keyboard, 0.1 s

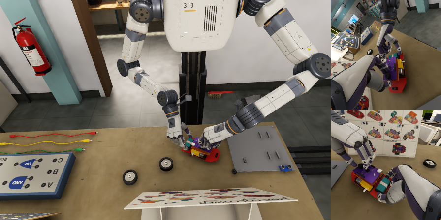R 53 747 551, 51 84 -17, -28 -3 -96, 33, tips 21 15 124, 16 83 125, 6 44 73, -10 40 65, -22 40 58. L 142 705 499, -7 100 -5, 99 7 -11, 25, tips 15 -27 125, 24 -67 125, 7 -66 125, -10 -40 66, -22 -39 60. Base. Camera 771, -5 70 72, 100 7 0

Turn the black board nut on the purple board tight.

R> x1 L> x11 thumb 0 -3 0 index 0 3 0 middle 0 3 0
